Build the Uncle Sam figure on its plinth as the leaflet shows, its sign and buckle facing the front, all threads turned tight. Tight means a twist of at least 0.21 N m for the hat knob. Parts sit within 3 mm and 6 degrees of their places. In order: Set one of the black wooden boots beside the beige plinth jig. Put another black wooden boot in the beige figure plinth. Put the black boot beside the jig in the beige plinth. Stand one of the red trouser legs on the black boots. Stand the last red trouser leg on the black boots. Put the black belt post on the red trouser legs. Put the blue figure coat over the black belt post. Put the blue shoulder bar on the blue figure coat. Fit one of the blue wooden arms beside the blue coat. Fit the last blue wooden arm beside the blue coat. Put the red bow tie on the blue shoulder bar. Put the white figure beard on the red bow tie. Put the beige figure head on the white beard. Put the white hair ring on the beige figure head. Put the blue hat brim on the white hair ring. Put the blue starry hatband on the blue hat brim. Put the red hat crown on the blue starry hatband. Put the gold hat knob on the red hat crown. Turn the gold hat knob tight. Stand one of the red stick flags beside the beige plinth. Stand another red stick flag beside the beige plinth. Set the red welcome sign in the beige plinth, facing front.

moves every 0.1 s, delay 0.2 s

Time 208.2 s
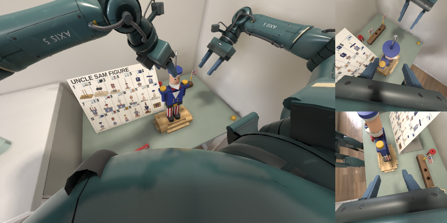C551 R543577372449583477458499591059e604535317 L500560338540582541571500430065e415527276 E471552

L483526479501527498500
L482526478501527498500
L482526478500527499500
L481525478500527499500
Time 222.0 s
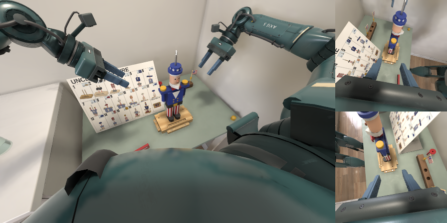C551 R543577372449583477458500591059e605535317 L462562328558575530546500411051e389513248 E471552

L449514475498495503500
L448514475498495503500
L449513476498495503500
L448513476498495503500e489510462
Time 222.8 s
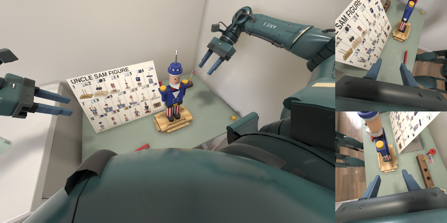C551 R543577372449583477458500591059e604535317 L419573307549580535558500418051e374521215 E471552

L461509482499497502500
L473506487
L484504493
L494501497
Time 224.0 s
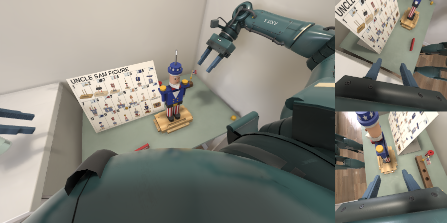C551 R541573372448583478461500592059e604534317 L396578295544582536563500422051e373527200 E471552

R477465504500522501500
R477465504500523501500
R478465505500524501500
R478465505500524500500e496487502
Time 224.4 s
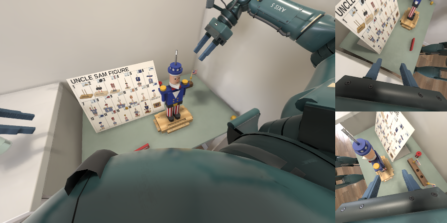C551 R531559374444582494489499599059e604532317 L396578295544582536563500422051e373527200 E471552

R478466505499523500500e493484504
R479467504499520501500
R480469504500517501500
R484475503500511500500
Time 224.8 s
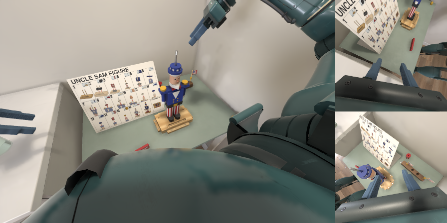C551 R522545375445582513522500598059e602527318 L396579295544582536563500422051e373527200 E471552

R489482502500506500500
R494490501
hold
hold
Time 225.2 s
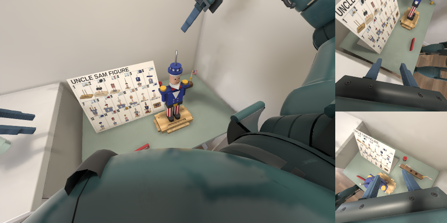C551 R516535376446582520535500594059e598522321 L396579295544582536563500422051e373527200 E471552

hold
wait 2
B498497505
B496493513
B493487524
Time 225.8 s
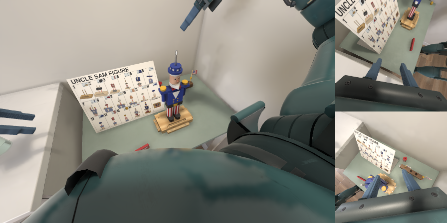C551 R516535376446582520535500594059e597521321 L396579295544582536563500422051e373527200 E471552

B490482533
B488476542
B486472549
B484469556
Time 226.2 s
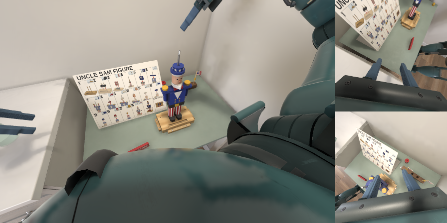C551 R516535376446582520535500594059e598521319 L396579295544582536563500422051e371527202 E471552

B483466561
B482463566
B481461569
B480460570
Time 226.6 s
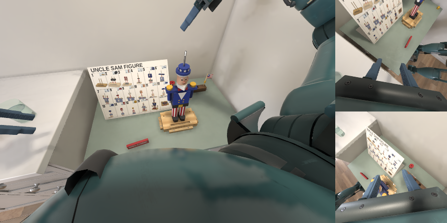C551 R516535376446582520535500594059e598521319 L396579295544582536563500422051e370527204 E471552

B481461570
B481461569
B482463566
B483465562
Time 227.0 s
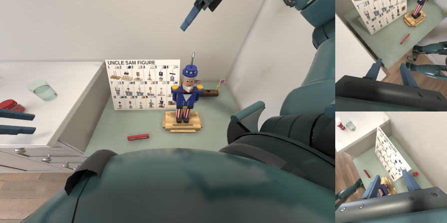C551 R516535376446582520535500594059e597521319 L396578295544582536563500422051e370527204 E471552

B484469556
B486472550
R500500500 B488477542
B490481534
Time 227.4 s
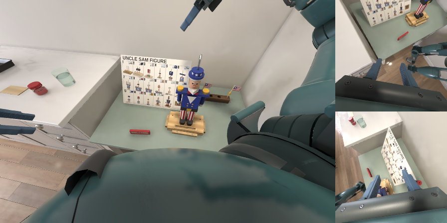C551 R516535376446582520535500594059e597521319 L396579295544582536563500422051e371527203 E471552

B493487524
B496492515
hold
hold
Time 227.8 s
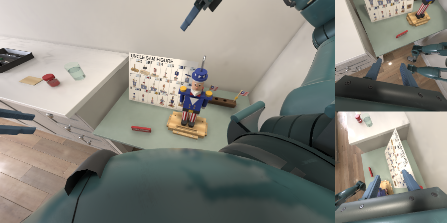C551 R516535376446582520535500594059e597521320 L395578295544582536563500422051e372527201 E471552

hold
hold
hold
R508499505
R517499512500500500503
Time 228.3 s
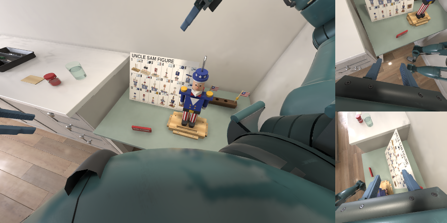C551 R516535376446582520535500594059e597521321 L396579295544582536563500422051e373527200 E471552

R529500520
R538503525
R542512528
R542522528
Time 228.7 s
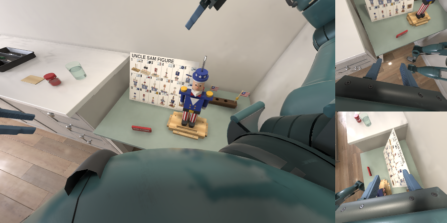C551 R522535381446582520535500594062e598522320 L396579295544582536563500422051e373527200 E471552

R539532526499503498500
R535539523499505496500
R530544519498507495500
R526548517498508494500
